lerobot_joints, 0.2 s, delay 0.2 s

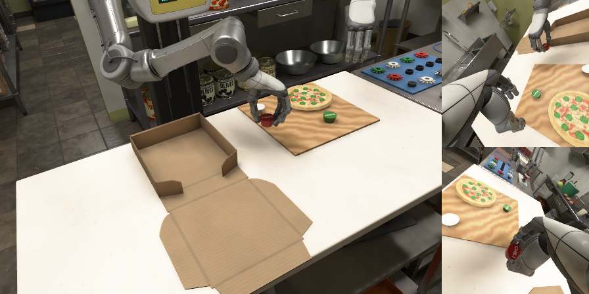R joints 51 19 -36 86 56 -80 -16, 696 -11 102, -2 -7 -100, 38 92 -8, 32, tips 15 27 134, 25 74 135, 6 75 135, -11 69 131. L joints 49 67 -44 108 77 -63 8, 663 303 192, -5 4 -100, -77 64 7, 53, tips 13 -16 134, 25 -85 136, 6 -85 135, -11 -87 131. Torso joints 800. Base. Camera 1325 -444 579, -73 34 -60, 47 88 -8
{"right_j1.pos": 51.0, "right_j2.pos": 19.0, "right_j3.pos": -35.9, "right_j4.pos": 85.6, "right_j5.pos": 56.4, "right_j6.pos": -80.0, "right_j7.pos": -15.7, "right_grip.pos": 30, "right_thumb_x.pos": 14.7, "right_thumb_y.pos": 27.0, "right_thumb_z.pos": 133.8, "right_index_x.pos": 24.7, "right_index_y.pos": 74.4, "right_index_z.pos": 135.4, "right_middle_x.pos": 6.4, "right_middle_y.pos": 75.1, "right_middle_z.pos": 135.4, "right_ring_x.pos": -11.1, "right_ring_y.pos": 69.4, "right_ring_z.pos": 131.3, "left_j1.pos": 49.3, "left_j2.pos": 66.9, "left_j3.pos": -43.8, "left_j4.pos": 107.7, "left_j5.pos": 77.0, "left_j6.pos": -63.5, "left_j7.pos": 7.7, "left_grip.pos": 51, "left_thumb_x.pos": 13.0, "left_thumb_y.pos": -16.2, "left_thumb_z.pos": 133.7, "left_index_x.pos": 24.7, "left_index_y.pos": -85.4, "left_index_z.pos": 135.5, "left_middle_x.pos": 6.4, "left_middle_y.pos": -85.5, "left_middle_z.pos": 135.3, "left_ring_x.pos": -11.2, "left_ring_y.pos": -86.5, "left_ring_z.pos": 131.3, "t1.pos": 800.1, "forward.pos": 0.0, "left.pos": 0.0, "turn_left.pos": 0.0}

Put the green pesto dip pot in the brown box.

{"right_j1.pos": 41.7, "right_j2.pos": 30.8, "right_j3.pos": -31.2, "right_j4.pos": 102.5, "right_j5.pos": 62.9, "right_j6.pos": -86.2, "right_j7.pos": -18.3, "right_grip.pos": 16, "right_thumb_x.pos": 14.7, "right_thumb_y.pos": 37.9, "right_thumb_z.pos": 131.8, "right_index_x.pos": 24.7, "right_index_y.pos": 67.5, "right_index_z.pos": 134.3, "right_middle_x.pos": 6.4, "right_middle_y.pos": 70.2, "right_middle_z.pos": 134.4, "right_ring_x.pos": -11.1, "right_ring_y.pos": 68.4, "right_ring_z.pos": 131.3, "left_j1.pos": 48.9, "left_j2.pos": 62.5, "left_j3.pos": -46.4, "left_j4.pos": 105.9, "left_j5.pos": 72.3, "left_j6.pos": -61.9, "left_j7.pos": 9.4, "left_grip.pos": 52, "left_thumb_x.pos": 12.8, "left_thumb_y.pos": -15.9, "left_thumb_z.pos": 133.7, "left_index_x.pos": 24.7, "left_index_y.pos": -85.6, "left_index_z.pos": 135.5, "left_middle_x.pos": 6.4, "left_middle_y.pos": -85.7, "left_middle_z.pos": 135.3, "left_ring_x.pos": -11.2, "left_ring_y.pos": -87.0, "left_ring_z.pos": 131.3, "t1.pos": 799.9, "forward.pos": 0.0, "left.pos": 0.1, "turn_left.pos": 0.0}
